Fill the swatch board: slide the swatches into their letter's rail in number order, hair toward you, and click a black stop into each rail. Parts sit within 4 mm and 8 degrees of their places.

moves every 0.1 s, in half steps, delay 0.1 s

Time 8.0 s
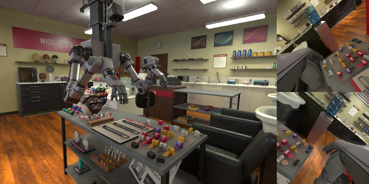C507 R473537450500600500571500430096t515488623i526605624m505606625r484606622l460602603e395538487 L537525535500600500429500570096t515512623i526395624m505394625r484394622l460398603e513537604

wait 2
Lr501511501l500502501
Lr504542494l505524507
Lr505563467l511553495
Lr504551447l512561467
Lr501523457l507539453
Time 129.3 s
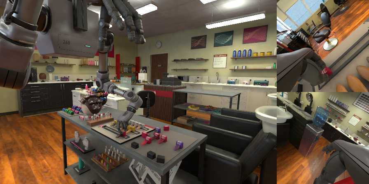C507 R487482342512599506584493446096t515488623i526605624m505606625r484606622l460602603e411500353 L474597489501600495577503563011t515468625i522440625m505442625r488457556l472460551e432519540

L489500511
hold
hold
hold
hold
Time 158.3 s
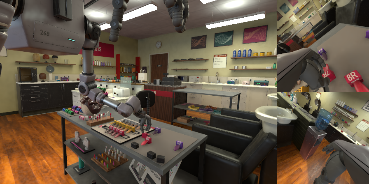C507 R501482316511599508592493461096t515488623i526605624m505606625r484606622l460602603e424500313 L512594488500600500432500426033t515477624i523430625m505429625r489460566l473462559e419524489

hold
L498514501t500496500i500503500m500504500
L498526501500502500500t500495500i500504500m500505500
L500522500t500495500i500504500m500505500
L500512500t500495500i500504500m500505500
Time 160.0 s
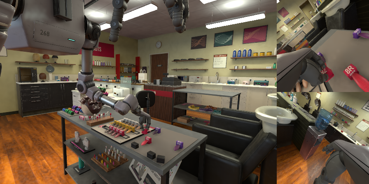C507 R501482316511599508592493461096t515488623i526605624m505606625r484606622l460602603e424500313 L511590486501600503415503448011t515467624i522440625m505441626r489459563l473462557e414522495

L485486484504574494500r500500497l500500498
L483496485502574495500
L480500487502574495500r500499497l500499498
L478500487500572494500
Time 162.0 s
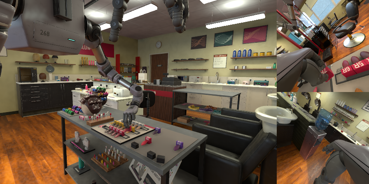C507 R501482316511599508592493461096t515488623i526605624m505606625r484606622l460602603e424500313 L483585483498597474554523581011t515467624i522440625m505441626r488457555l472460551e439496533

L489530511499532503500
L495530504501518502500
L498522501
L498512501
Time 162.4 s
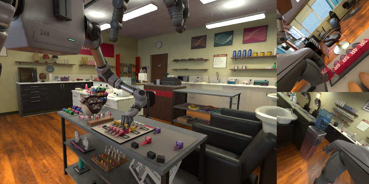C507 R501482316511599508592493461096t515488623i526605624m505606625r484606622l460602603e424500313 L481591485491596474572524564011t515467624i522440625m505441626r488457555l472460551e440506524

L499506503
hold
hold
L502502499
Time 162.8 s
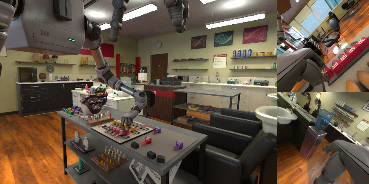C507 R501482316511599508592493461096t515488623i526605624m505606625r484606622l460602603e424500313 L480593485490596474573524564011t515467624i522440625m505441626r488457555l472460551e440507522

L501510502496504501500
L500518504492508501500
L501514508494508500500
L500508511501504497500
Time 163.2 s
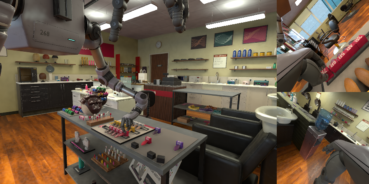C507 R501482316511599508592493461096t515488623i526605624m505606625r484606622l460602603e424500313 L480595485489595471575527561011t515467624i522440625m505441626r488457555l472460551e442509519

L499504503515500494500
L495504493528498493500
L494506490533498491500t501481493i499510496m500512494l500499500
L492506490530498490500
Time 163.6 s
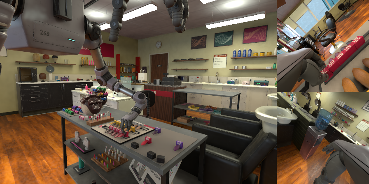C507 R501482316511599508592493461096t515488623i526605624m505606625r484606622l460602603e424500313 L480596485492598484576516563011t516467624i522440625m505441625r488457555l472460551e439510519

L487504501519498493500
L484502513
L477500522
L474500526
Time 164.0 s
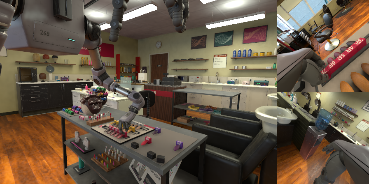C507 R501482316511599508592493461096t515488623i526605624m505606625r484606622l460602603e424500313 L477597487497600495576506565011t515467624i522440625m505442625r488457555l472459551e433510519

L475500523
L481500518
L491500510
hold
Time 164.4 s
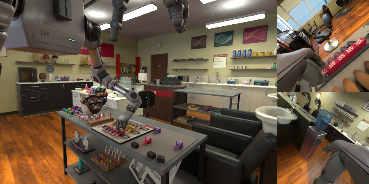C507 R501482316511599508592493461096t515488623i526605624m505606625r484606622l460602603e424500313 L473597491497600495576506565011t515467624i522440625m505442625r488457555l472459551e431506524

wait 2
Lt501490498i500504499m500506498
L500498500t500501500i500501500m500501500
L500488500i500499500m500499500
L502478499
L511474496t500500499i500499499m500499499
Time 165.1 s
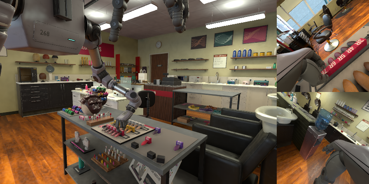C507 R501482316511599508592493461096t515488623i526605624m505606625r484606622l460602603e424500313 L472596491497600495575506565014t515470625i522440625m505441626r488457555l472459551e431505525

L523476489i500499500m500499500
L549486472502498499500t500505500i501494500m500493500r500502505l500502503
L573496462504496499500t500508501i501491501m500490501r500503506l501503505
L590500451504496499500t500507500m500491500r500503507l501502506
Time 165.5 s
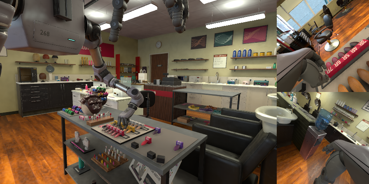C507 R501483316511599508592493461096t515488623i526605624m505606625r484606622l460602603e424500313 L478591489497600496575505566017t515470624i522437625m505439625r488458556l472460552e434505525

L598500448504498499500r500500506l500501505
L600500448504498499500
L596500449503496497500r500499503l500500502
L589502452503496497500
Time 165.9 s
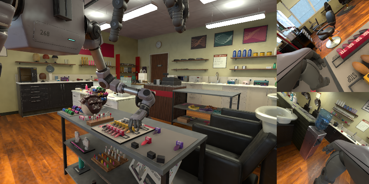C507 R501482316511599508592493461096t515488623i526605624m505606625r484606622l460602603e424500313 L498591478498600498574503568032t515477624i523430625m505430625r489460565l473462558e447516508

L574506460503498497500
L555512472504498499500
L532514483
L512510493
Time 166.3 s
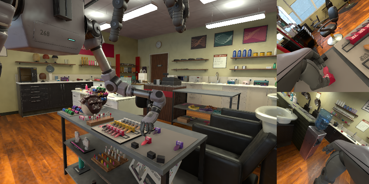C507 R501482316511599508592493461096t515488623i526605624m505606625r484606622l460602603e424500313 L515593469499600500572501569032t515477624i523430625m505430625r489460566l473462559e460519493

L504506499
hold
hold
hold
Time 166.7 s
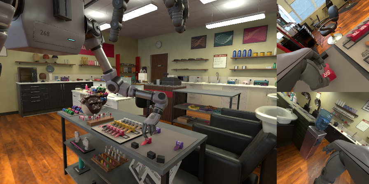C507 R501482316511599508592493461096t515488623i526605624m505606625r484606622l460602603e424500313 L516594468500600500572500569032t515477624i523430625m505430625r489460566l473462559e462519490

hold
L501514502t500498500i500504500m500503500
L501526502497502499500t500496500i500505500m500505500
L500524500i500505500
L500512500t500496500i499505500m500505500
